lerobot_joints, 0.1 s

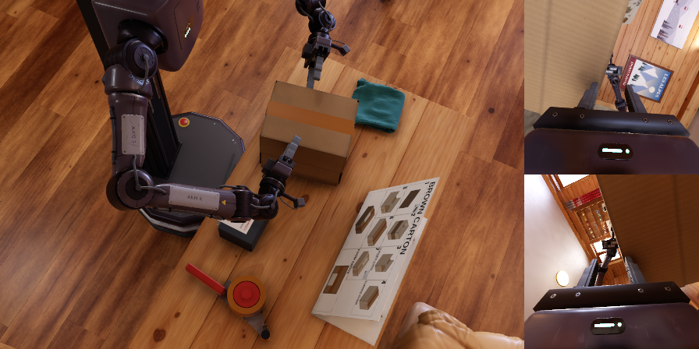R joints 41 68 -75 91 -5 60 -25, 469 -173 221, 13 99 -3, -25 0 -97, 49. L joints 58 57 -98 96 11 44 -17, 471 50 219, 12 -99 -3, 25 0 97, 49. Torso joints 793. Base. Camera 594 -910 1624, -12 40 -91, 96 28 0
{"right_j1.pos": 41.4, "right_j2.pos": 68.5, "right_j3.pos": -75.4, "right_j4.pos": 91.4, "right_j5.pos": -5.0, "right_j6.pos": 60.1, "right_j7.pos": -25.1, "right_grip.pos": 45, "left_j1.pos": 57.6, "left_j2.pos": 57.1, "left_j3.pos": -98.4, "left_j4.pos": 96.0, "left_j5.pos": 10.5, "left_j6.pos": 44.0, "left_j7.pos": -16.9, "left_grip.pos": 45, "t1.pos": 792.9, "forward.pos": 0.0, "left.pos": 0.0, "turn_left.pos": 0.0}

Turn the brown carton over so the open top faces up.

{"right_j1.pos": 43.8, "right_j2.pos": 66.2, "right_j3.pos": -78.2, "right_j4.pos": 89.0, "right_j5.pos": -5.2, "right_j6.pos": 63.3, "right_j7.pos": -33.2, "right_grip.pos": 45, "left_j1.pos": 58.3, "left_j2.pos": 54.5, "left_j3.pos": -99.4, "left_j4.pos": 92.4, "left_j5.pos": 11.4, "left_j6.pos": 48.7, "left_j7.pos": -22.8, "left_grip.pos": 45, "t1.pos": 792.3, "forward.pos": 0.3, "left.pos": 0.0, "turn_left.pos": 0.0}
